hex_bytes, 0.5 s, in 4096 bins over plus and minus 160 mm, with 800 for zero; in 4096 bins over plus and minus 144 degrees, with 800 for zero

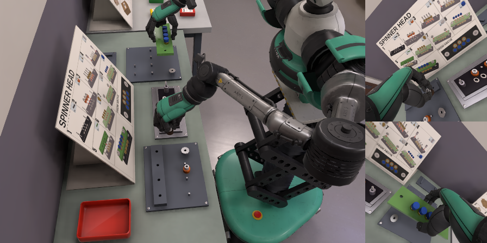R -60 670 1026, 0 100 0, -99 0 -12, 52, tips 15 13 124, 24 80 125, 6 80 125, -10 42 56, -22 42 51. L -26 694 612, -2 100 0, 99 2 11, 3, tips 16 -36 124, 24 -53 126, 6 -56 125, -10 -43 56, -22 -42 51. Base. Camera 808, 1 74 67, 100 -2 0

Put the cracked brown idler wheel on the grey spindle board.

8008008008008008009DE80080080080080080080080080080080080080080080032F81999C800800800FFF800800800800800800800800800800800800800800800800800800
